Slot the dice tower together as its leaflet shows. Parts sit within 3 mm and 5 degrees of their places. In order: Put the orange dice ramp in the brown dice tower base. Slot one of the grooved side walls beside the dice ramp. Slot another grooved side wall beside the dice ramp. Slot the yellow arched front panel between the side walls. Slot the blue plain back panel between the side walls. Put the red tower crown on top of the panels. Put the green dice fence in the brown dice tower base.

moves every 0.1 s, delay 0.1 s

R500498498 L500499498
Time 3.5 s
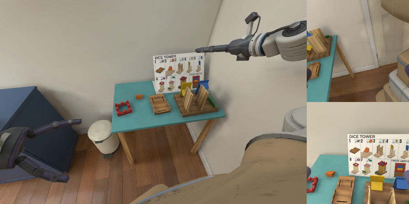C546 R559552370465545582594514532126t500426646i500574647e628521280 L442582285588543519510522403126t500575646i500426647e371559217

B502499501
B508496503
B516492506
B524488510
L500499502 B531484513
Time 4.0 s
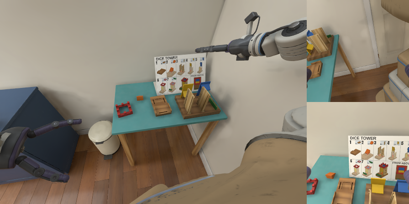C546 R559552370465545582594514532126t500426646i500574647e628521279 L442582285588543519510522403126t500575646i500426647e371559217

B536481515
B541479517
R500499499 B544478518
B547476520
B547476520
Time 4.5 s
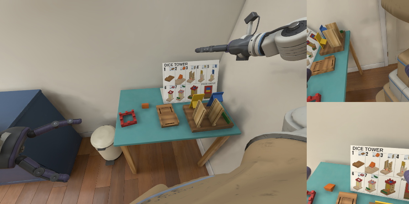C546 R559552370465545582594514532126t500426646i500574647e628521281 L442582285588543519510522403126t500575646i500426647e371559217

B546477519
B544478518
B540480516
B535483514
B528486511
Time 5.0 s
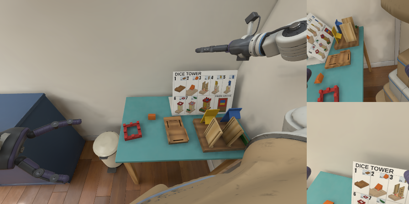C547 R559553369465545582594514532126t500426646i500574647e628521279 L442582284588543519510521403126t500575646i500426647e371559216

B520489509
B512494505
hold
hold
hold
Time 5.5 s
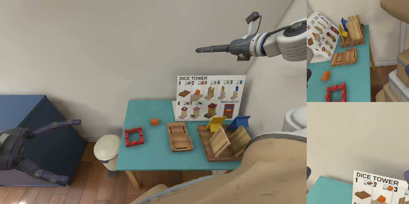C546 R559552369465545582594514532126t500426646i500574647e628521279 L443582284588543519510522403126t500575646i500426647e371559216

hold
hold
hold
hold
hold
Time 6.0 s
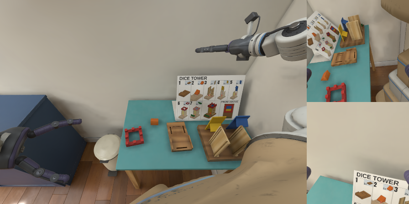C546 R559553370465545582594514532126t500426646i500574647e628521280 L443582285588543519510521403126t500575646i500426647e371559217

R500500498 L500500498
R500505499e499503501 L500506499e504514504
R500512499e498508500 L500513499e506527507
R500516499e498512499 L500517499e506532507
R499514498e498512499 L500514498e505528506
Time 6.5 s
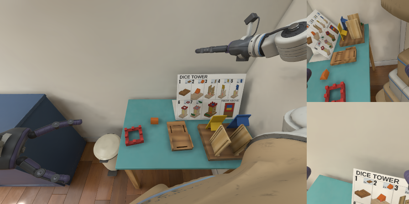C546 R559553370465545582594514532126t500426646i500574647e628519279 L443582285588543519510522403126t500575646i500426647e372561218

R500507498e499506500 L500507498e504517505
Le503507504
hold
hold
hold
R493513504t500509500i500491500
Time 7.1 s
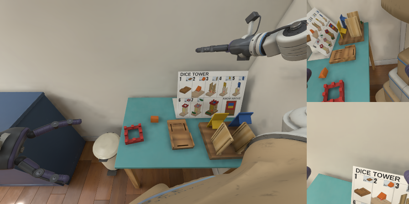C546 R559552370465545582594514532126t500426646i500574647e628518278 L443582284588543519510522403126t500575646i500426647e374566219

R485527509t500512500i500488500
R478536511t500511500i500489500
R473539509t500508499i500490499
R470540505t500506500i500489500
R467538501t500506500i500489500
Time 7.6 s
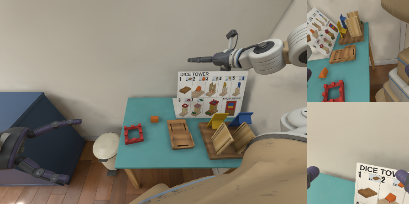C546 R549569375465545582594514532103t500440646i500559647e624529297 L443582284588543519510521403126t500575646i500426647e374566219

R466536498t500506500i500489500
R465537496499500500500t500507500i500496500
R470533496494501499500t500507500i500496500
R473529496488501498500t500508500i500497500e463532539
R476525497485502497500t500504500i500485499e456522541
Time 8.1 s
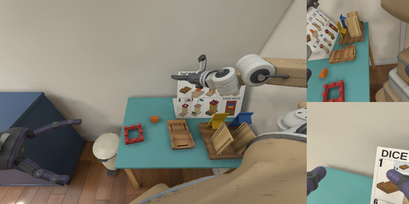C546 R533587374466549580594515531083t500449646i500548647e615544312 L443582284588543519510522403126t500575646i500426647e374566219

R475530497480503495500t500501500i500498500e447514542
R473537495476505494500t500501500e442505540
R473539494474506493500e443496533
R474539493474506492500e445492526
R474541492474506492500e446490521
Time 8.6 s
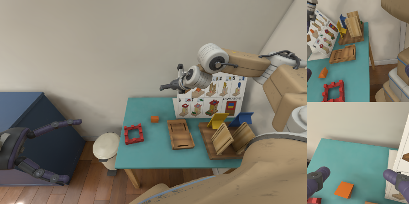C546 R520607372475577558597517520075t500453646i500544647e590550331 L443582284588543519510521403126t500575646i500426647e375566219

R474541492475506493500e446490516
R475541493475506492500e441493511
R477540494476506492500e436501505
R479539495478506492500e432509498
R484538494481505493500e432513491
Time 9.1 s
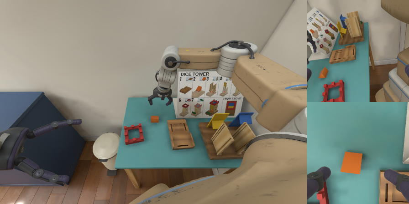C546 R505633367494599514600505502075t500454646i500545647e552548338 L443582284588543519510522403126t500575646i500426647e375566219

R489531495489503496500e450515488
R493526496e471515490
R499516496500501500500
R501505498 L502498499
hold
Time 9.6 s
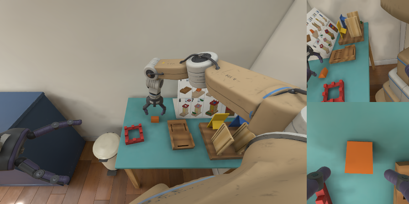C546 R501647365500600499600500498075t500454646i500545647e539553335 L443582284588543519510522403126t500575646i500426647e375566218

hold
hold
hold
R502498498
R503497497
hold
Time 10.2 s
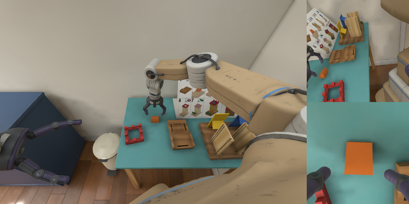C546 R501647365500600500600500497075t500454646i500545647e540553335 L443582284589543519510522403126t500575646i500426647e375566219

hold
R501510499t500501500i500498500
R501522500t500504500i500495500
R501526500
R501523499t500504500i500495500
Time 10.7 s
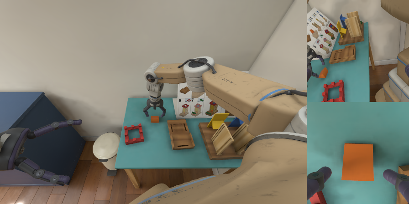C546 R501654365500600499600500497069t500457646i500542647e536558332 L443582284588543519510522403126t500575646i500426647e375566219

R502516498t500505500i500495500
R502509498i500495500
R501503498t500505500i500495500
Rt500505500i500495500
Rt500505500i500495500
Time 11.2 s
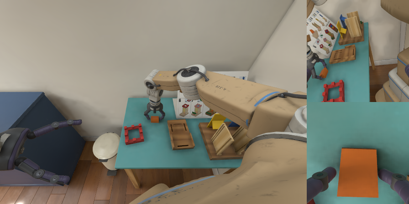C546 R501660365500600500600500497056t500463646i500535647e533562330 L443582284588543519510522403126t500575646i500426647e375566219

Rt500505500i500495500
Rt500505500i500495500
Rt500505500i500495500
Rt500501499i500498499
R502497498t500509498i500486497
R502491498500507500500t500517495i500474492
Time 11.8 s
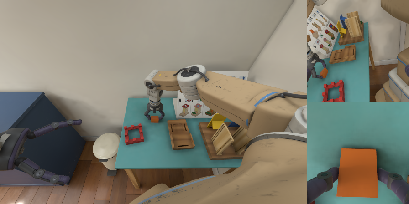C546 R501660365500600500600500497047t500468646i500532647e533562330 L443582284588543519510522403126t500575646i500426647e375566219

R503484498500515500500t500523493i500467488
R505482497500523500500
R507482496500530500500t500523493i500467488
R509484495500532500500
R511486494500532500500
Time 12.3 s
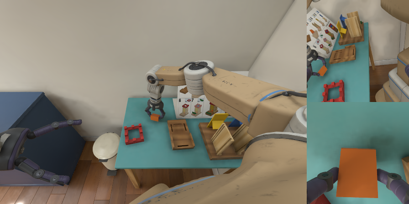C546 R503653365500600501592500460044t500469646i500530646e541559334 L443582284589543519510522403126t500575646i500426647e375566219

R512489493499533501500
R514491493499533501500
R515492494500533500500
R516493494500533500500e515495504
R516496493499533500500e514493503
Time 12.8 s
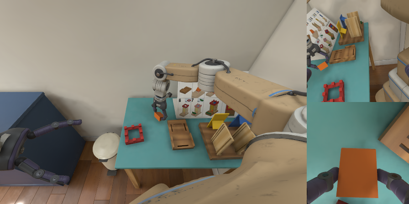C546 R509648362500600501553501415044t500469646i500530646e553558336 L443582284589543519510522403126t500575646i500426647e375566219

R515497493499532500500e513494502
R516497493500533500500e513497502
R516498493500532500500e514497501
R516499493500533500500e514499500
R516499493499533500500e514501499
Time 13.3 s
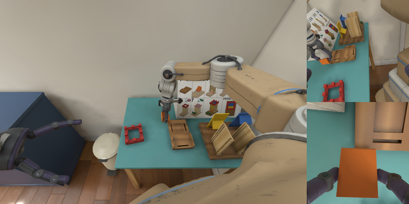C546 R517647360500600501502501400044t500469646i500530646e560556337 L443582284589543519510522403126t500575646i500426647e375566219

R516499493499532501500e513499500
R515499493500532500500e512499499
R515499494500533500500e513502498
R516499493499533500500e514504497
R516499494500532500500e514501497
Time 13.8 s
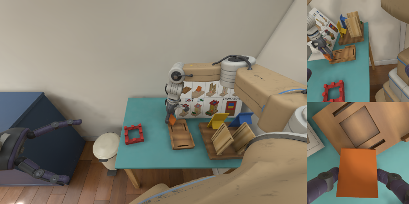C546 R525647357500600500444500417044t500469646i500530646e569556337 L443582284588543519510522403126t500575646i500426647e375566219

R516499493500532500500e513497498
R515499493500532500500e512497498
R515499493500533501500
R516499493499533500500
R514500494499530500500
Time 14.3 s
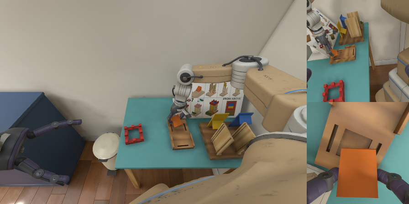C546 R533648354500600500407500463044t500469646i500530646e578556335 L443582284588543519510522403126t500575646i500426647e375566219

R509506496500519500500
R503510498
R500509499
R500505499
R500502499
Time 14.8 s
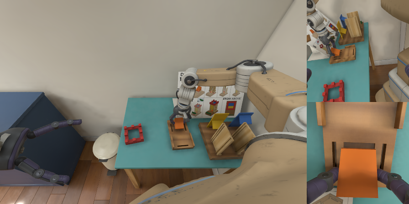C546 R537652352500600500400500491044t500469646i500530646e580558333 L443582284588543519510522403126t500575646i500426647e375566219

hold
hold
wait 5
R499499496499500500500
R499499494498501500500
R500499495
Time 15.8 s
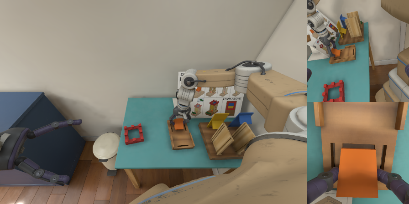C546 R536653351500600498400500492044t500469646i500530646e580559333 L443582284588543519510522403126t500575646i500426647e375566219

hold
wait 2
R500499499
R500500499
R500501498
R500502498
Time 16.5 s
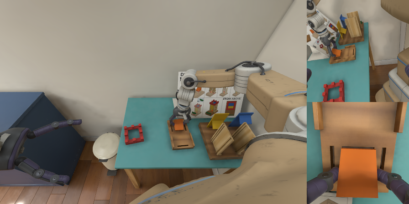C546 R537653351500600498400500492044t500469646i500530646e580559333 L443582284588543519510522403126t500575646i500426647e375566219

R500503499
R500503499
R500503499
R500503499
hold
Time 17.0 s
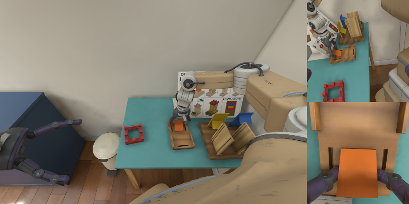C546 R537656351500600498400500492044t500469646i500530646e579561333 L443582284588543519510522403126t500575646i500426647e375566219

hold
Rt500517495i500474492
Rt500506499i500491498
Rt500499500i500501500
R500497499t500497500i500503500
R500487499t500495500i500505500
R500477499t500491500i500510500
R501473498t500492500e504483503
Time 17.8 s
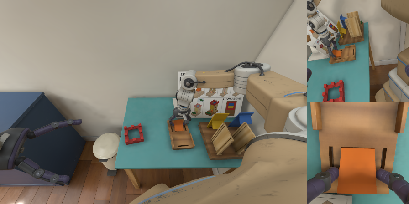C546 R536653351500600498400500492052t500465646i500533647e580560333 L443582284588543519510521403126t500575646i500426647e375566219

R501476498t500496500i500505500e501482504
R500485499
hold
hold
hold
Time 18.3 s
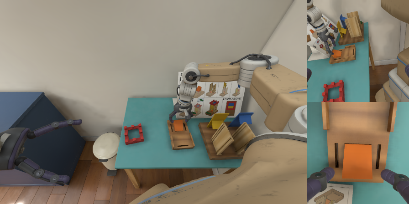C546 R537645351500600498400500492064t500459646i500540647e581554334 L443582284588543519510521403126t500575646i500426647e375566219

R501498499
R500495499 L500496498
R500490499e499497499 L500491498e502493503
R500485499e499493498 L500485499e502487503
R500481499e499489498 L501480499e502482503
R500476498e499486499 L501476498e501479503
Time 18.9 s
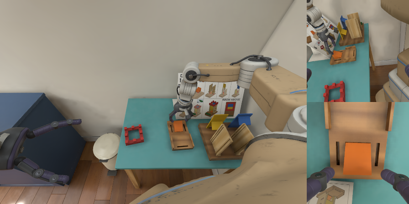C546 R537645351500600498400500492064t500459646i500540647e582555334 L443581284588543519510522403126t500575646i500426647e375565219

R500473499e499483499 L500473498e501477503
R501474498e499482499 L500474498e501477503
R500477499e498482499 L500477499e501478503
R500477499e498482500 L500477499e501478502
R500480498e498484500 L501480498e501480502
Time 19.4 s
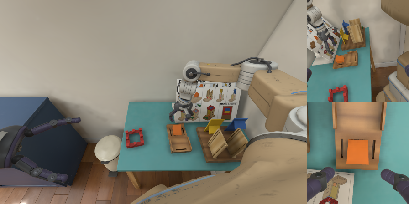C546 R536643352500600498400500492064t500459646i500540647e582557333 L443580284588543519510522403126t500575646i500426647e375566220

R500478498e498483500 L501478498e501480502
R500479499e498483500 L500479498e501480502
R500480499e498484500 L500481499e501481502
R500481499e498485500 L501481499e501481503
R500480499e498484500 L501480498e501481503
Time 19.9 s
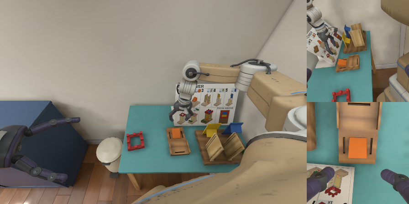C546 R536643352500600498400500492064t500459646i500540647e582558333 L443580285588543519510522403126t500575646i500426647e375566220

R500480499e498484500 L500480498e501481502
R500481498e498484499 L500482498e501481502
R500479498e498483499 L500480498e501480502
R500477498e498482500 L501477498e501478503
R500477498e498482500 L501477498e501478503
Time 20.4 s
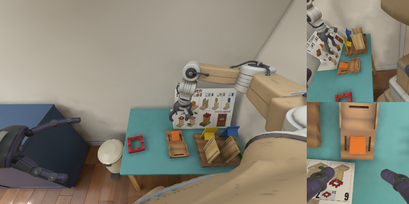C546 R536643352500600498400500492064t500459646i500540647e582560333 L442580285588543519510522403126t500575646i500426647e375567220

R500478499e498481500 L500478499e501478503
R500478499e498480500 L500479499e501479502
R500480499e497481500 L500480498e501480502
R500483498e497482500 L500483498e502481501
R500488498e497487500 L500489498e501486501
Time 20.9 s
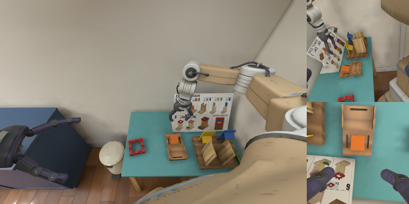C546 R536644352500600498400500492064t500459646i500540647e582560332 L442581285588543519510522403126t500575646i500426647e376566221

L501495498
hold
hold
hold
hold
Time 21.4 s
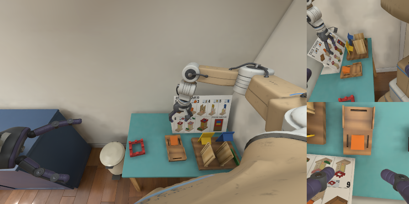C546 R536645352500600498400500492064t500459646i500540647e582561332 L443582285588543519510521403126t500575646i500426647e376568220

R514501489503500500500t500512500i500488500e515495496
R527503478506500500500e532489490
R537505470507501501500t500512500i500488500e541488484
R540506467507501501500t500502500i500497500e542490479
R542507465508501501500t500509498i500487497
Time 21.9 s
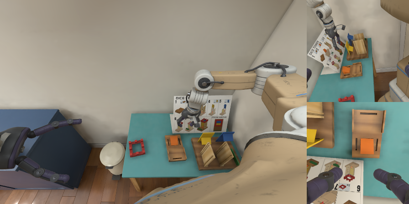C546 R548647343500600506400500493041t500471646i500529647e593558328 L443582285588543519510522403126t500575646i500426647e376568220

R542507465508501501500t500502499i500496499
R541507466508501501500t500511498i500485496
R541507466508501501500t500500501i500501501
R538508468507501501500t500506499i500491498
R534510471507501501500t500497501i500505502
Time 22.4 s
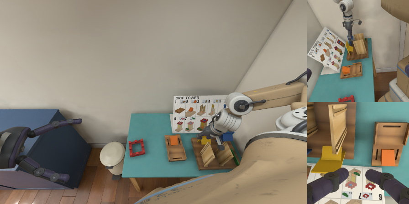C546 R571653325499598522400500495024t500478645i500519645e617549310 L442582285588543519510522403126t500575646i500426647e376568221

R527514478506500500500
R519515485505500500500i500506502
R510510492504500501500t500498501
R503503497502500501500
hold
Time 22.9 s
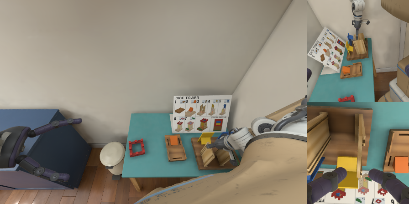C546 R580659318499596529400500496030t500476646i500523646e620547306 L442582285588543519510521403126t500575646i500426647e376568221

hold
hold
hold
R499509498t500505500i500495500
R499519498
R499522499t500505500
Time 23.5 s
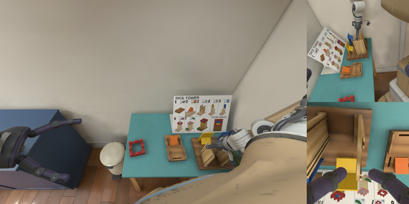C546 R580662318499596529400500496027t500478646i500521647e620549306 L442582285588543519510522403126t500575646i500426647e376568221

R500519499t500505500i500495500
R500513498t500505500i500495500
R500508497t500505500i500495500
R499503498t500505500i500495500
Rt500505500i500495500
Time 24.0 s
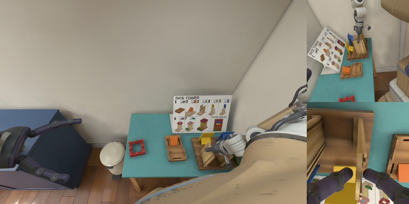C546 R580670318499596529400500495012t500486646i500514647e617556308 L442582285588543519510522403126t500575646i500426647e376568221

Rt500505500i500495500
Rt500505500i500495500
Rt500505500i500495500
R500497498t500503498i500494497
R500487498t500508495i500486493
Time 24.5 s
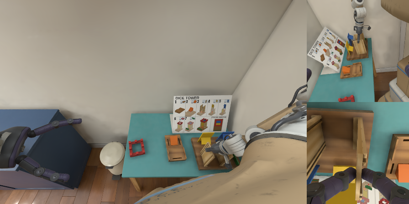C546 R580670318499596529400500495003t500491647i500510648e617556308 L442582285588543519510522403126t500575646i500426647e376568221

R500475499t500514492i500478488
R498462501
R494455504t500515493
R482462513500499500500t500514493
R472476524i500479489
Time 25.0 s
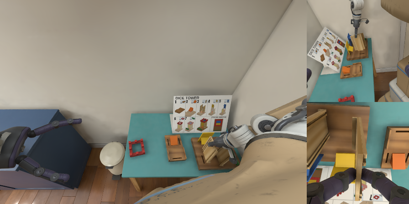C546 R576652321498596529400500495000t500492645i500509646e620544306 L442582285588543519510522403126t500575646i500426647e375568221

R466494532500499500500
R465509535500499499500
R463517535500499499500
R464517533
R466516529500499500500e466524523
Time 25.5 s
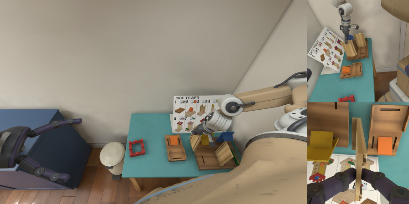C546 R560655337498596529400500493000t500492645i500509646e611556315 L442582285588543519510521403126t500575646i500426647e376568221

R468515527
R475512522501499500500
R480510517
R489509508
R497509502
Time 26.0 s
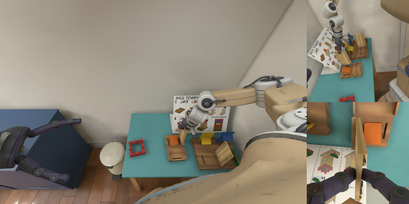C546 R546664350498596529400500492000t500492645i500509646e595567323 L443582285588543519510522403126t500575646i500426647e376568220

R501508499
R501506498
R500503498
R500501499
hold
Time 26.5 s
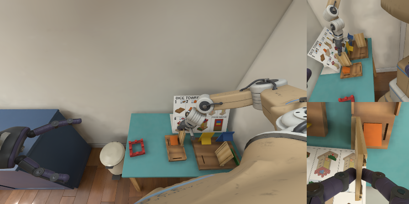C546 R546667350498596529400500492000t500492645i500509646e594569323 L443582285588543519510522403126t500575646i500426647e376568221

hold
hold
R498499498
R497501498
R497502498
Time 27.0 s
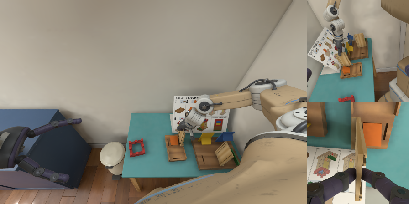C546 R545668350498596529400500492000t500492645i500509646e594569323 L443582285588543519510522403126t500575646i500426647e376568221

R499503499
R500503499
R501504498
R503506498
R505508498
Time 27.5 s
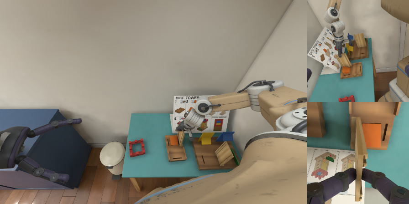C546 R545670350497595530400500492000t500492645i500509646e594570323 L443582285588543519510522403126t500575646i500426647e376568221

R506510498
R504508499
hold
hold
hold
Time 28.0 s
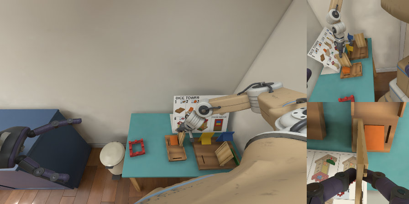C546 R546673350497595530400500492000t500492645i500508646e593571322 L442582285588543519510522403126t500575646i500426647e376568221

R501499498
R501498499
R501497499
hold
R500496499
R500496498
hold
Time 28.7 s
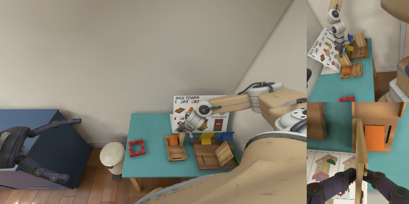C546 R546672350497596529400500492000t500492645i500508646e594571322 L443581285588543519510522403126t500575646i500426647e376568221

R500498499
hold
hold
hold
R499497499
